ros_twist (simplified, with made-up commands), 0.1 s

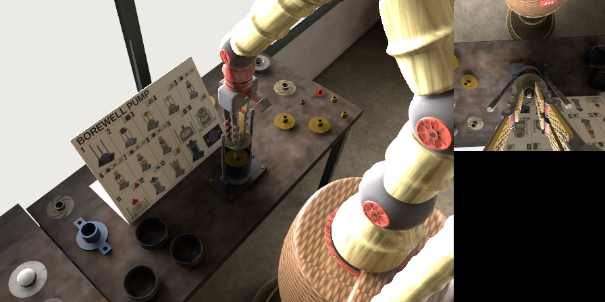R 437 -113 214, 0 0 -100, 16 99 0, 25. Base. Camera 82 470 1060, 33 -49 -81, -84 -55 -1

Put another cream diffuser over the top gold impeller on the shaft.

twist: {linear: {x: 0.002, y: 0.002, z: -0.149}, angular: {x: 0.00, y: 0.00, z: 0.00}}
gripper: {position: 0.000}
cmd_vel: {linear: {x: 0.000, y: 0.000}, angular: {z: 0.00}}
